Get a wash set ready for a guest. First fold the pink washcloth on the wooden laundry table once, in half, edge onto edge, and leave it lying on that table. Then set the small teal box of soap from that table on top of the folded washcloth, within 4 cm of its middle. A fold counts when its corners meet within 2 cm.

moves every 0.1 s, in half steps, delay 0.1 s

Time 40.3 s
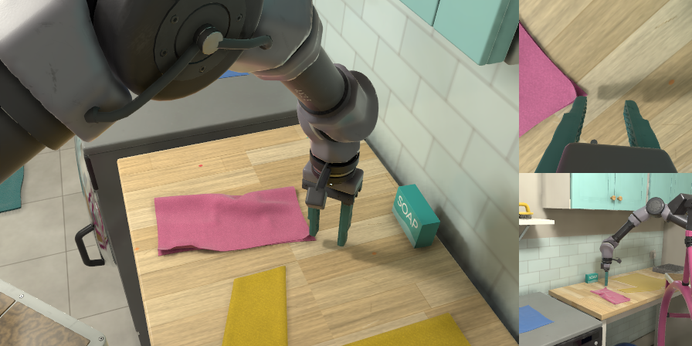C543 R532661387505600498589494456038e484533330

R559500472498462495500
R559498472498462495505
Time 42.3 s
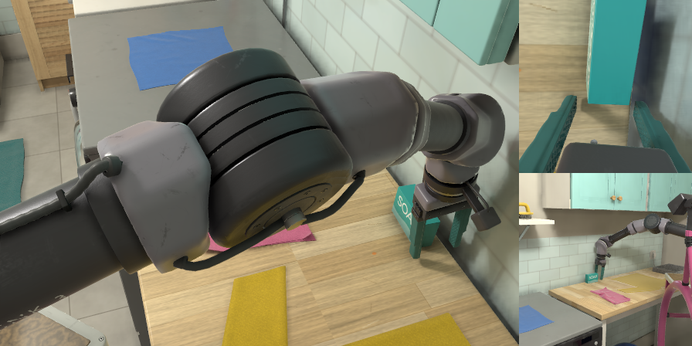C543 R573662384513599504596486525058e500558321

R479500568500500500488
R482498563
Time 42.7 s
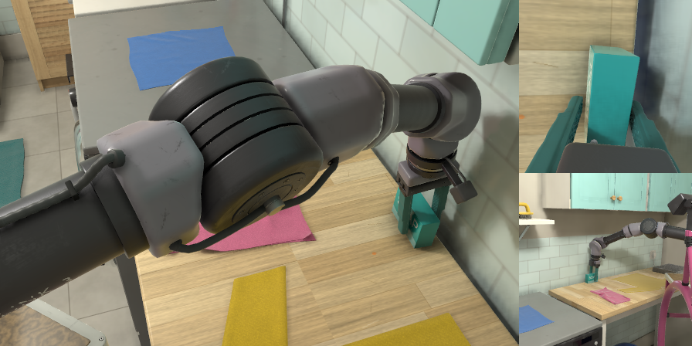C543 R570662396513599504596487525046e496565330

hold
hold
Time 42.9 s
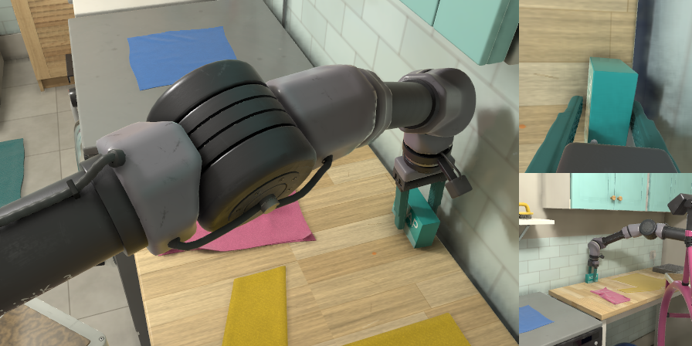C543 R569663398513599504596487525046e495567332

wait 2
R498496499500500500496
hold
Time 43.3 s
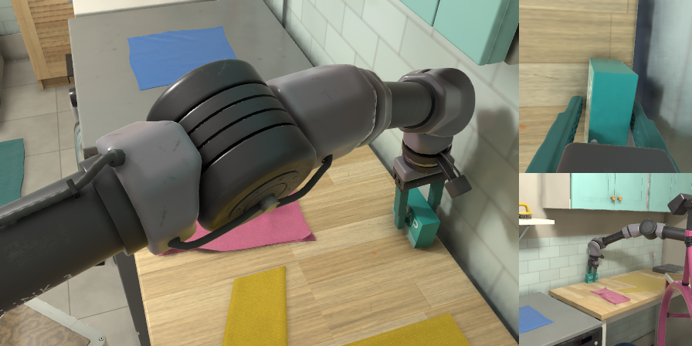C543 R569663398513599504596487525046e495567332

hold
hold
R498496499
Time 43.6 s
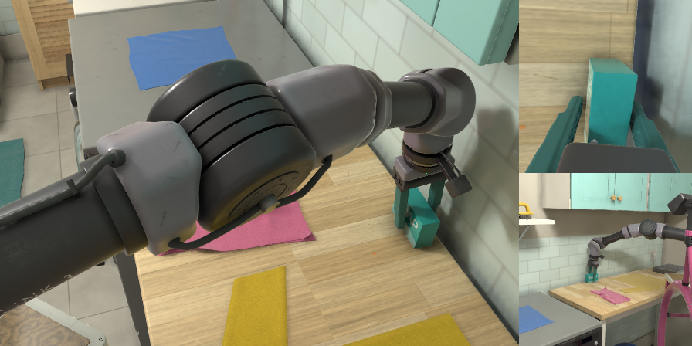C543 R569663398513599504596487525046e495567332

R498496499500500500496
hold
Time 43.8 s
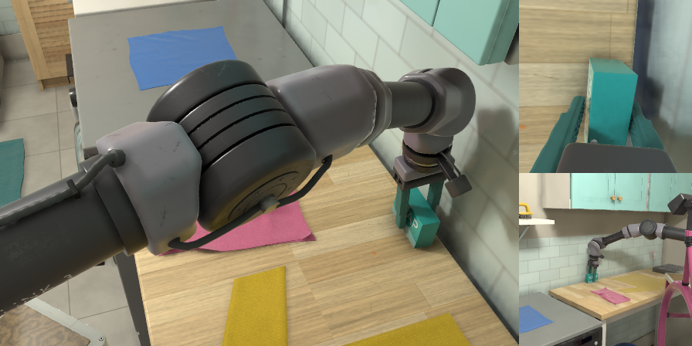C543 R569662398513599504596487525042e495567332

R498498499501500498496
hold
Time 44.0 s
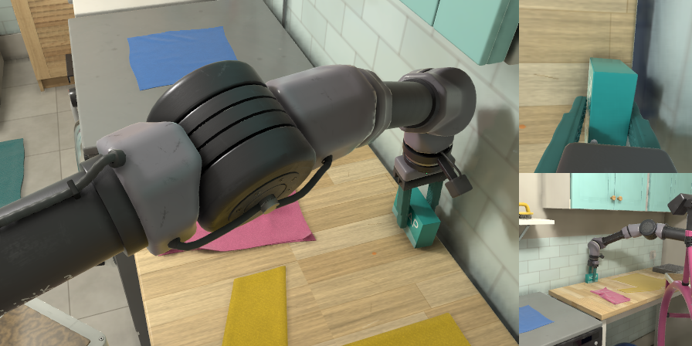C543 R569662398513599504596487525038e495567332

R498498499500500500496
hold
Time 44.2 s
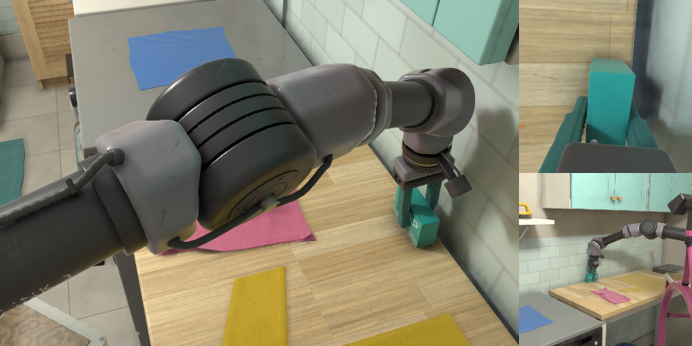C543 R569662398513599504596486525034e495566332

R497496501500500500496
hold
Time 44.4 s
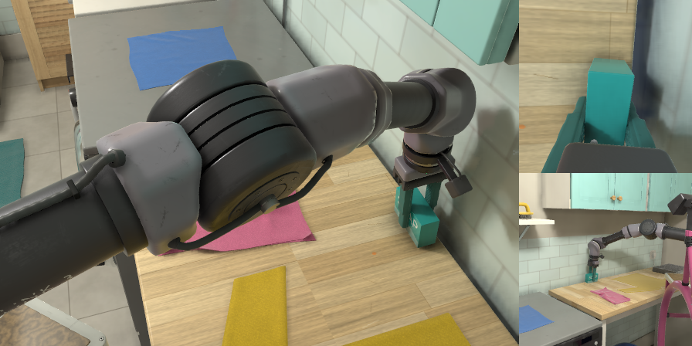C543 R569663398513599504596487525032e495567332

R498496499
hold
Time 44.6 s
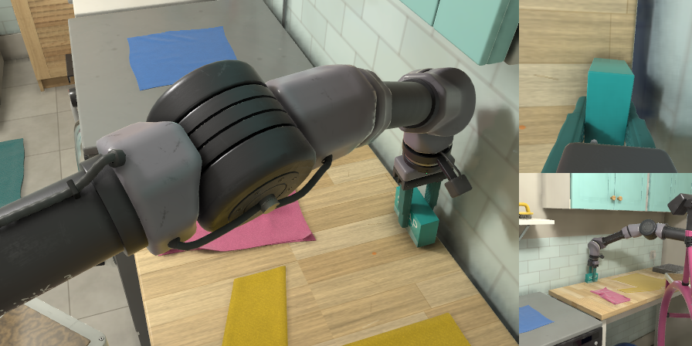C543 R569662398513599504596487525032e495567332

hold
R491484500
R479472498
R453466499499502502500
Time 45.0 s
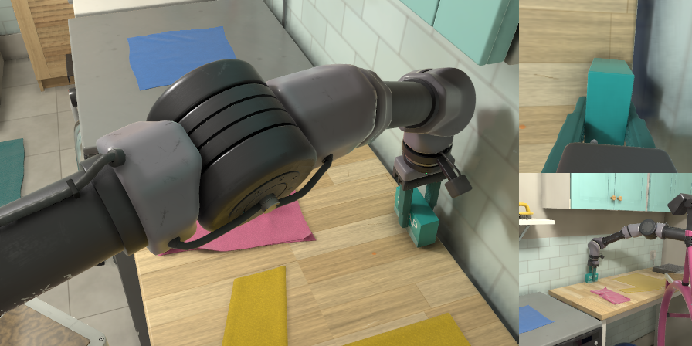C543 R569662398513599504596487525032e495566332

R429472498499504506500
R406476500498504508500
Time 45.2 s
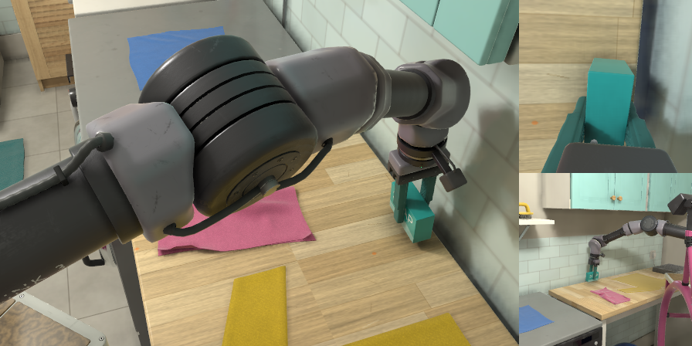C543 R565659398513599504596487525032e494559331

R395480499497504510500
R390482500497504510500
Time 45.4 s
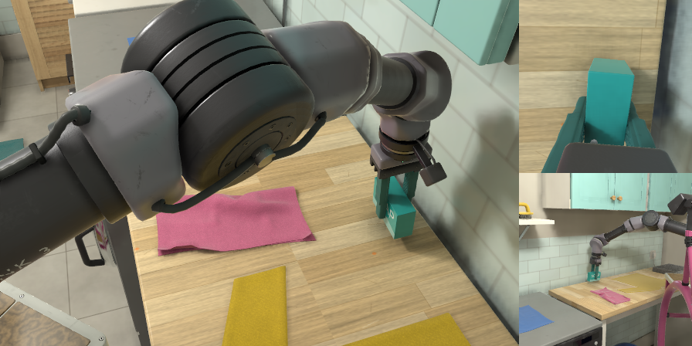C543 R556657398510599503597489523032e493551330

R391486499498506508500
R391488499498506508500e477446493
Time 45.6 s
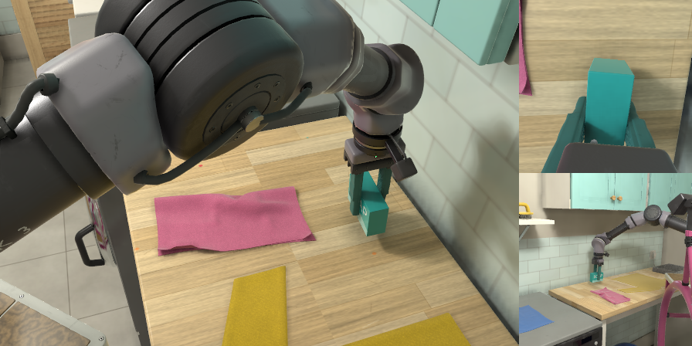C543 R545655398507600502597493522032e490543329

R392492497498504508500
R394496498499502506500
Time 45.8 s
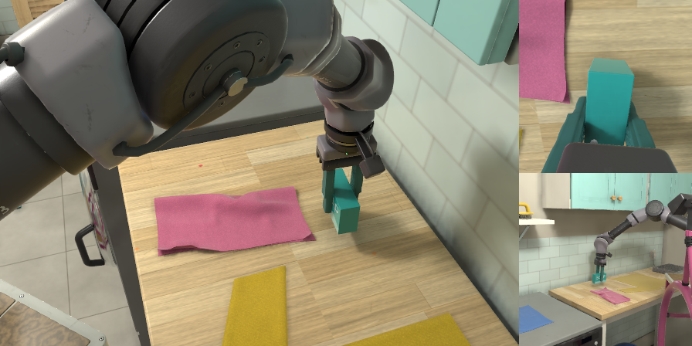C543 R533654398505600501598495520032e487537329

R390500500500502504500
R393502500498502504500
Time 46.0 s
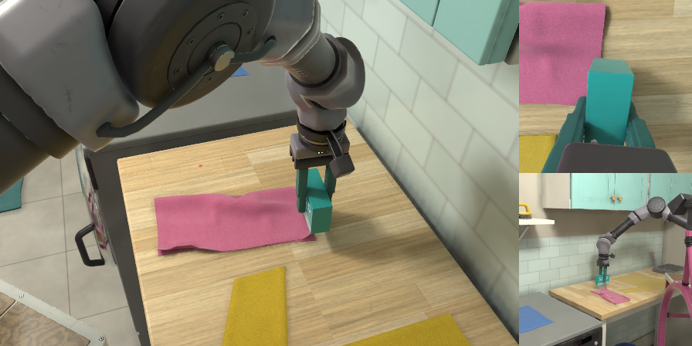C543 R522654398502600501598498519032e484532328

R395502499
R399504500499502502500
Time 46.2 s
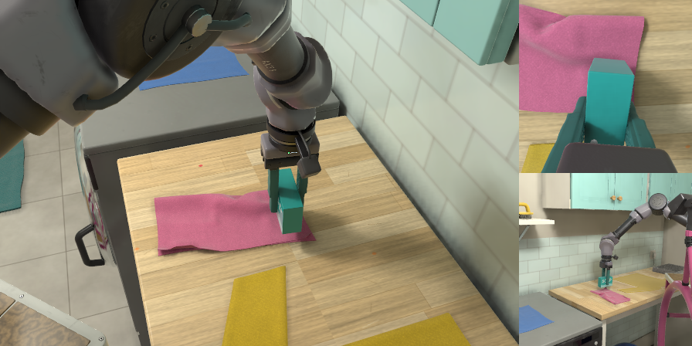C543 R511655397501600500598499518032e481528329

R403506500
R427506499
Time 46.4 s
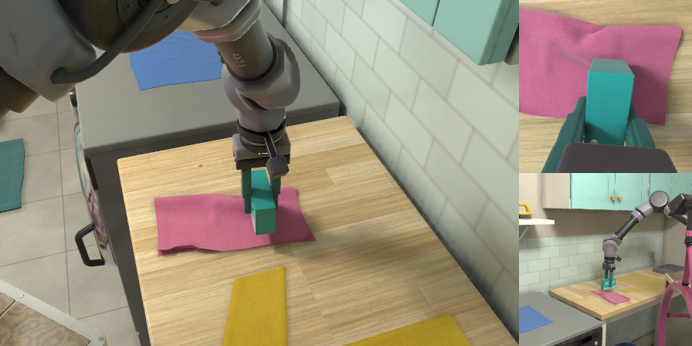C543 R500655397501600500598499517032e477524331

R452504498
R476500499
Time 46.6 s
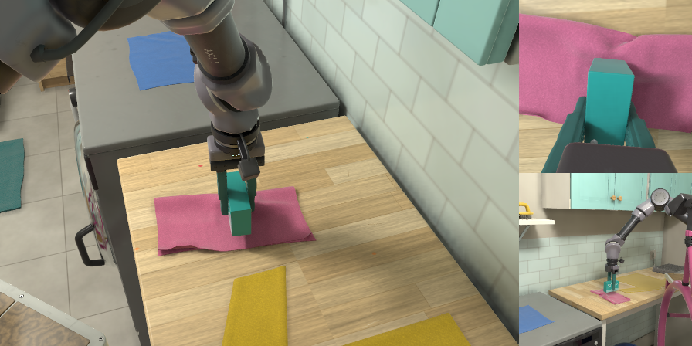C543 R492656397501600500599499517032e474522333

hold
hold
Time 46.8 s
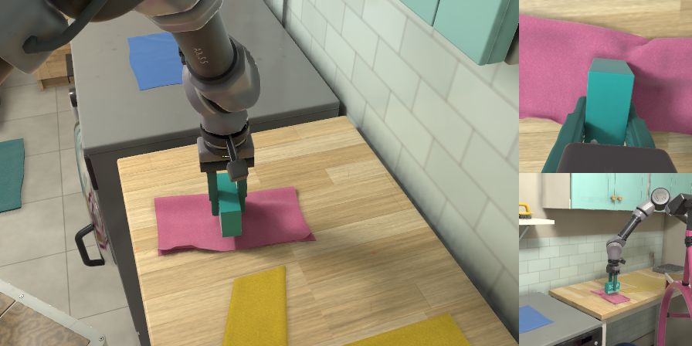C543 R489657397500600500599500517032e472521333

hold
R500502500
R498508499
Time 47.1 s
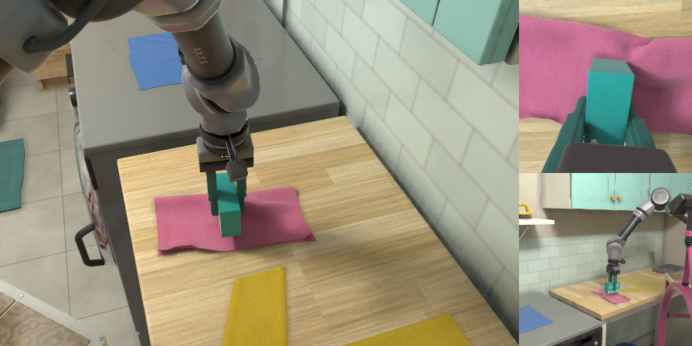C543 R489657397500600500599500517032e473521333

R498516499
R498518499
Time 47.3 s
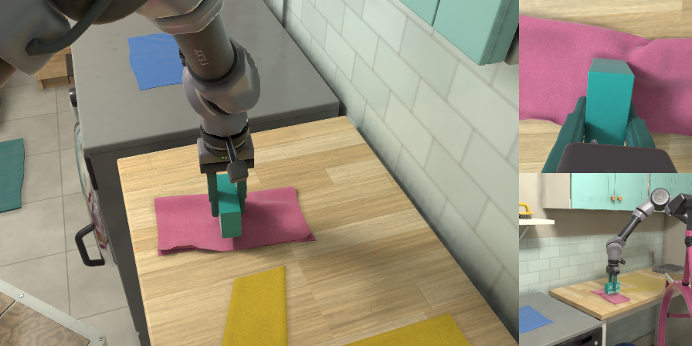C543 R489658397500600500599500517032e473522334

R498516499
R498512499
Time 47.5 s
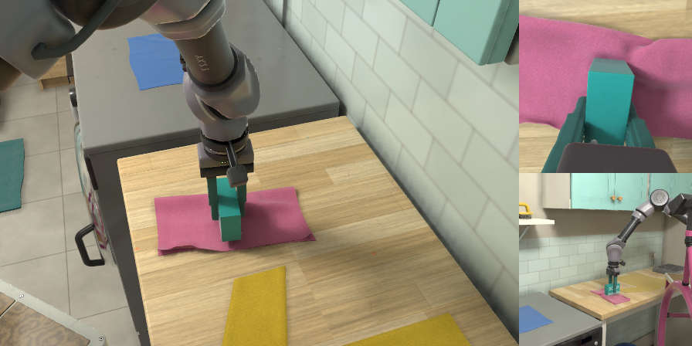C543 R489660397500600500599500517032e473523335

R498506499
R498500499500500500523
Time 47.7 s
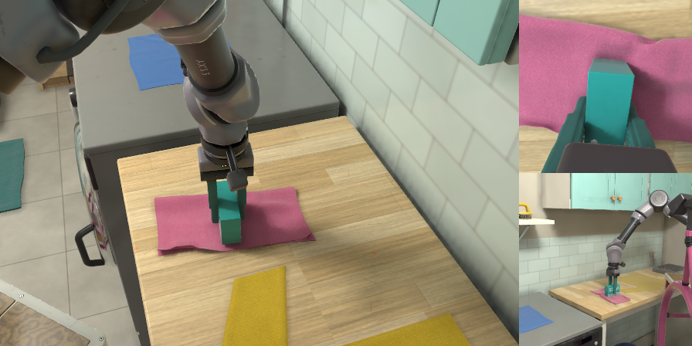C543 R489662397500600500599500517032e474524335

hold
hold
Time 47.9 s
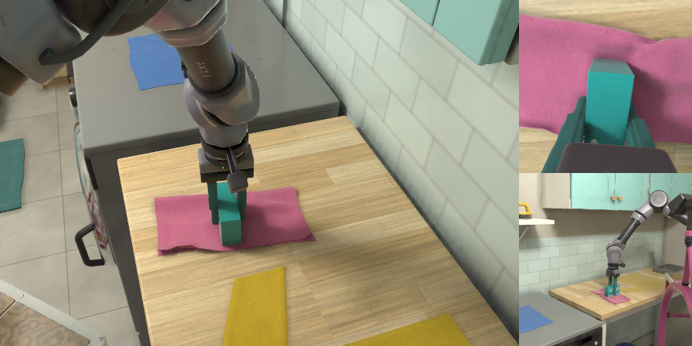C543 R489662397500600500599500517032e474525335

hold
hold
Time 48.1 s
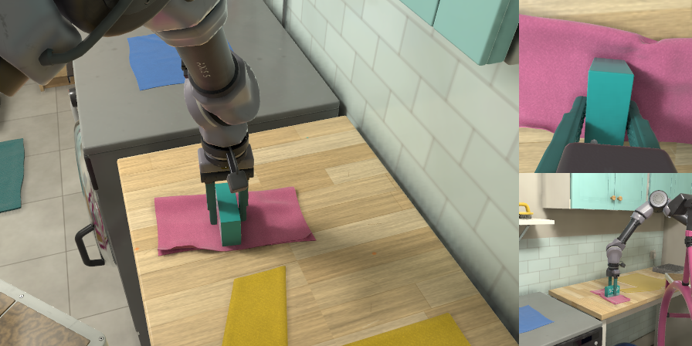C543 R489662397500600500599500517052e474525335

hold
hold
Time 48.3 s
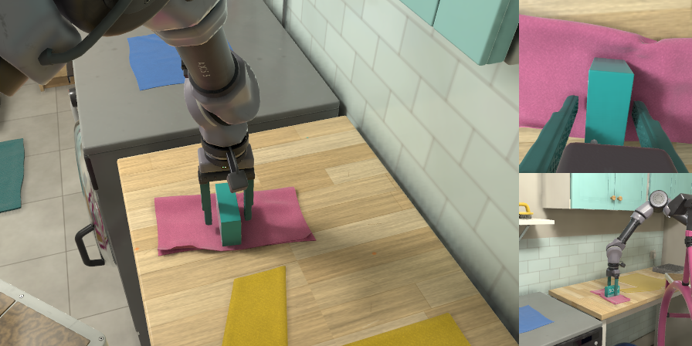C543 R489662397500600500599500517055e474525335

hold
R498482499
R498460499
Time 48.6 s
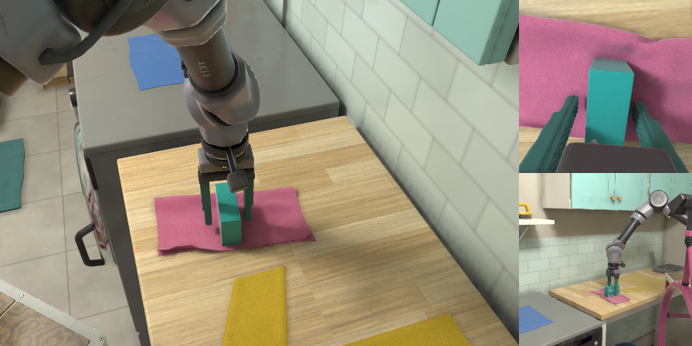C543 R489662397500600500599500517055e474525335

R498428499
R498406499
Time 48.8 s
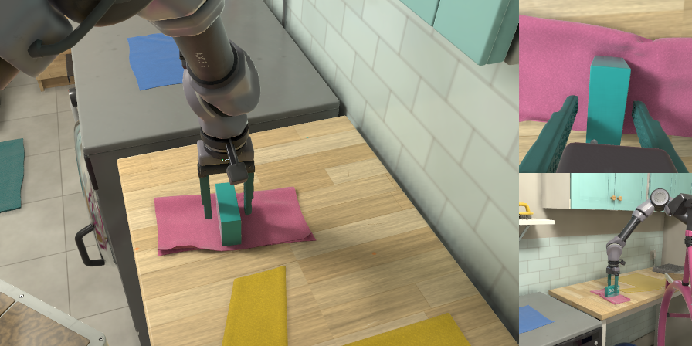C543 R489657397500600500599500517055e473522334

R498392499
R498396499
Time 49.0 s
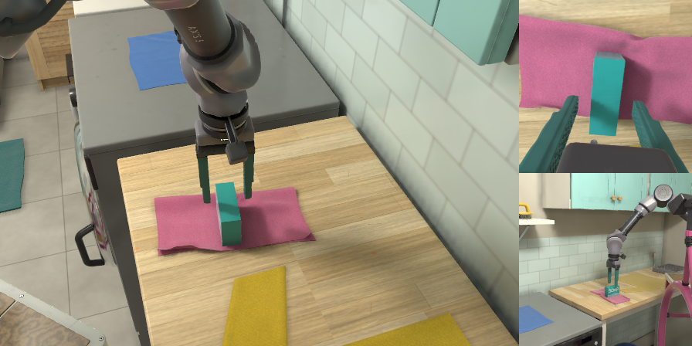C543 R489646397500600500599500517055e471517330

R497418501
R498446499
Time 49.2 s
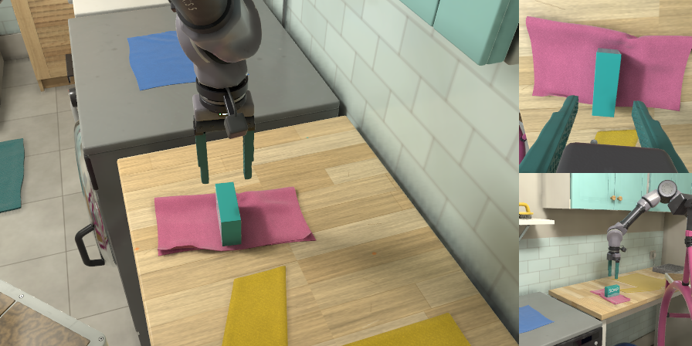C543 R489635397500600500598500517055e468511326

R498472499
hold
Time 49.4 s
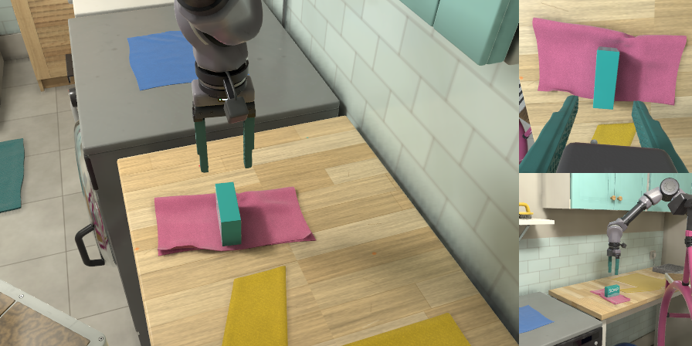C543 R489631397500600500599500517055e467508324

hold
hold
hold
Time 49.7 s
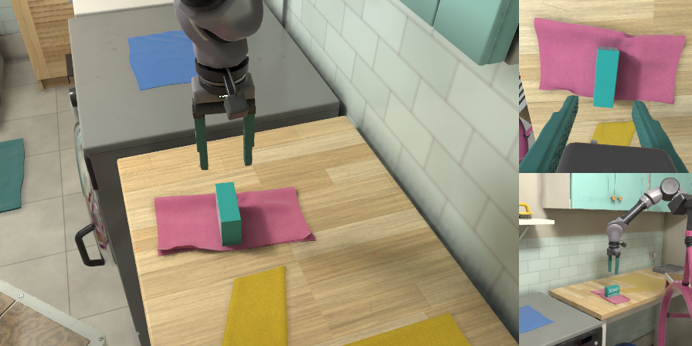C543 R489631397500600500599500517055e466507324

hold
R497500501
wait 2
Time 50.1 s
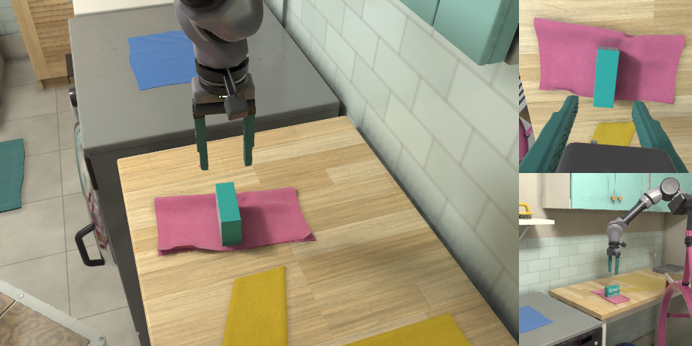C543 R489631397500600500599500517055e466507324

hold
hold
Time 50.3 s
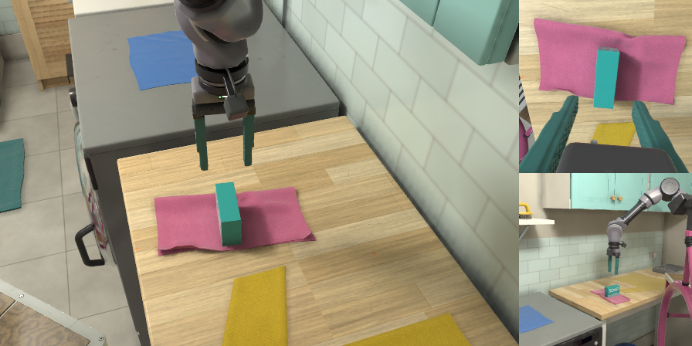C543 R489631397500600500599500517055e466508324

hold
hold
